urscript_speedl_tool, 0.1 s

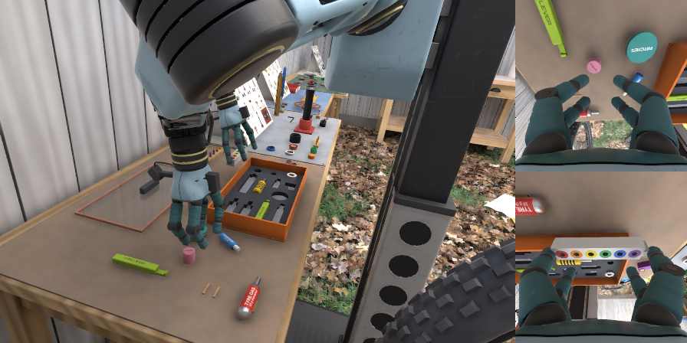R -15 339 868, 38 92 -11, 29 -1 96, 112, tips 19 -68 129, 19 69 129, -19 48 135, -19 -49 135. L -75 357 483, 15 99 -6, 38 0 93, 32, tips 18 24 131, 19 -24 131, -19 -24 131, -19 24 131. Base. Camera 422, 3 42 91, 100 -8 0

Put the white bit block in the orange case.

speedl(in_tool([-0.086, -0.125, 0.063, 0.00, -0.01, -0.08]), a=5) # right
rq_move(13) # right
set_thumb([0.000, 0.000, 0.000]) # right
set_index([0.000, 0.000, 0.000]) # right
set_middle([0.000, 0.000, 0.000]) # right
set_ring([0.000, 0.000, 0.000]) # right
speedl(in_tool([0.002, 0.000, 0.012, 0.00, 0.00, 0.00]), a=5) # left
rq_move(182) # left
set_thumb([0.000, 0.000, 0.000]) # left
set_index([0.000, 0.000, 0.000]) # left
set_middle([0.000, 0.000, 0.000]) # left
set_ring([0.000, 0.000, 0.000]) # left
set_base([0.000, 0.000, 0.00])
